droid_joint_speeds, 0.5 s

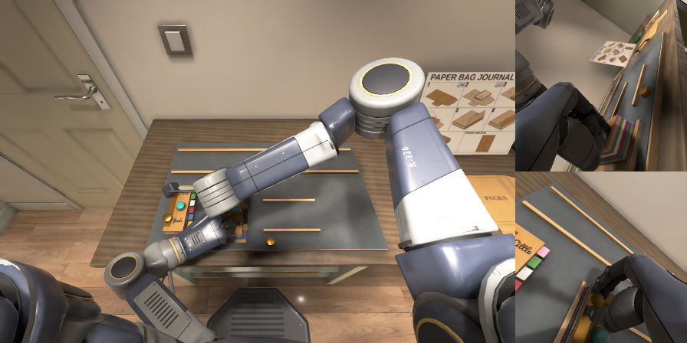R joints -7 96 -113 100 56 -80 116, 400 86 957, 0 0 -100, 100 0 0, 16, tips 17 29 125, 24 61 125, 7 61 126, -10 43 56, -22 42 51. L joints 72 -45 -22 127 58 -106 -118, 302 69 947, 53 -40 -75, -25 77 -59, 0, tips 21 -44 80, 17 -48 125, 6 -44 74, -10 -40 66, -22 -39 59. Torso joints 627. Base. Head 0 54. Camera 105 1 1479, 59 0 -81, 0 -100 0

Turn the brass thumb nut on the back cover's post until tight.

[0.00, 0.00, 0.00, 0.00, 0.00, 0.00, 0.00, 0.71, -0.003, -0.015, 0.001, 0.001, 0.015, 0.001, 0.000, 0.015, 0.001, 0.001, -0.004, 0.008, 0.000, -0.001, 0.003, 0.00, 0.00, 0.00, 0.00, 0.00, 0.00, 0.00, 1.00, 0.000, 0.000, 0.000, 0.000, 0.000, 0.000, 0.000, 0.000, 0.000, 0.000, 0.000, 0.000, 0.000, 0.000, 0.000, 0.000, 0.000, 0.000, 0.000, 0.00, 0.00]
